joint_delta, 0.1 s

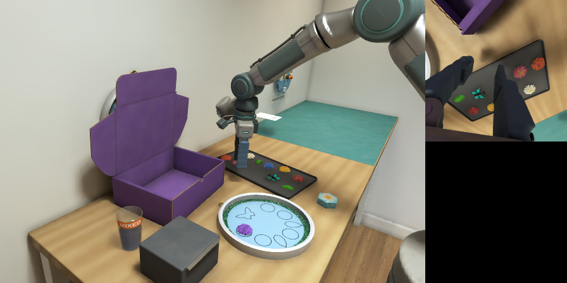R joints 3 38 89 -6 48 138, 658 -46 888, 8 -8 -99, 68 -72 11, 44. Torso joints 110. Base. Camera 162 686 1292, 60 -71 -37, -75 -66 5

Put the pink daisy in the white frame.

R536557409492529536500 B500500500
